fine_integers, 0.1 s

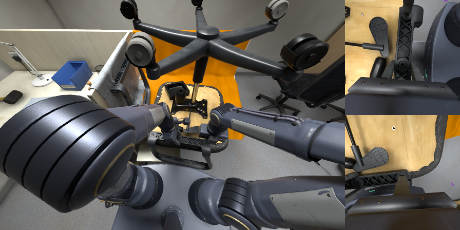R 287 -125 113, 0 0 -100, -5 -100 0, 0. L 290 18 93, 0 -37 -93, -100 2 0, 42. Base. Head 9 54. Camera 42 10 649, 57 9 -81, 15 -99 0
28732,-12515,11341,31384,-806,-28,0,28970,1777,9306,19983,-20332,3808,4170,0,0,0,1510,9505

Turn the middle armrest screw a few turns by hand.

28771,-12396,11103,30318,-8345,60,0,28976,1807,9364,19971,-20320,3768,3113,2,5,2,1495,9506
